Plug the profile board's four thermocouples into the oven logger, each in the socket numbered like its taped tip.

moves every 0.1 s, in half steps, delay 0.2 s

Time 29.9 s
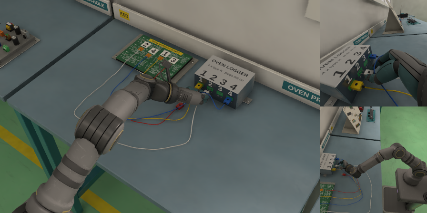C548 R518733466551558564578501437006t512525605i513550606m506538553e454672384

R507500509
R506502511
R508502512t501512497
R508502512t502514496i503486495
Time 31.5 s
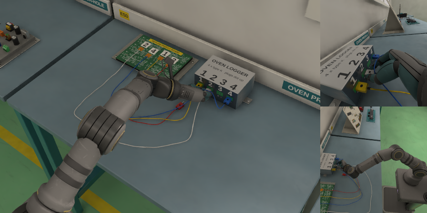C548 R519733469552558563577502436004t511527604i514551606m506537555e454675387

R498498495
R491496485500498500500
R481500473499492497500m499500502
R476504468497490497500t500504500i500497500
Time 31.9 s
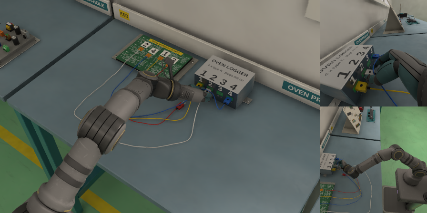C548 R519733469552558564577502436008t513524604i513554605m506537561e454675386

R481506473
R487506484
Rt499504500i500497500
R498504499i500497500
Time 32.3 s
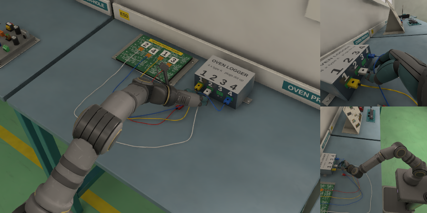C548 R516733464550557565580500439004t513527604i513552605m505536563e453670383

Rt500503500
R503500503i500496500
R503500503t501506498i501495498m500500499
R506500507t501514495i502487495m501500497
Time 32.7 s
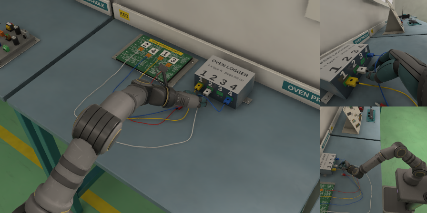C548 R515734464550558565580500440000t513531604i513549605m505536563e453670383

R507500509t502520491i503481491
R509500515t502516493i503484493m500500497
R512500518m500500497
R515500521
